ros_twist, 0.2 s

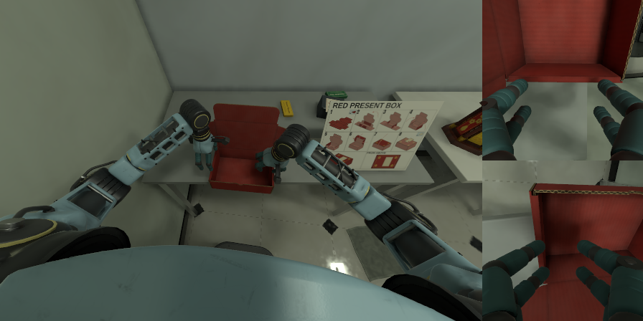R 445 -46 897, 21 17 -96, -9 98 15, 36, tips 19 -28 131, 19 25 130, -19 25 130, -19 -25 130. L 452 188 894, 0 0 -100, -100 -4 0, 80, tips 19 48 131, 19 -48 131, -19 -48 131, -19 48 131. Base. Head 8 58. Camera 122 10 1432, 52 7 -85, 14 -99 0

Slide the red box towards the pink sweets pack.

right_twist: {linear: {x: -0.003, y: -0.057, z: -0.022}, angular: {x: -0.32, y: -0.08, z: -0.10}}
right_gripper: {position: 0.018}
right_thumb: {thumb_x: 0.000, thumb_y: 0.057, thumb_z: -0.012}
right_index: {index_x: 0.000, index_y: -0.092, index_z: -0.023}
right_middle: {middle_x: 0.000, middle_y: -0.092, middle_z: -0.023}
right_ring: {ring_x: 0.000, ring_y: 0.092, ring_z: -0.023}
left_twist: {linear: {x: 0.000, y: 0.000, z: 0.000}, angular: {x: 0.00, y: 0.00, z: 0.00}}
left_gripper: {position: 0.081}
left_thumb: {thumb_x: 0.000, thumb_y: 0.000, thumb_z: 0.000}
left_index: {index_x: 0.000, index_y: 0.000, index_z: 0.000}
left_middle: {middle_x: 0.000, middle_y: 0.000, middle_z: 0.000}
left_ring: {ring_x: 0.000, ring_y: 0.000, ring_z: 0.000}
cmd_vel: {linear: {x: 0.000, y: 0.000}, angular: {z: 0.00}}
head: {pan: 0.00, tilt: 0.00}
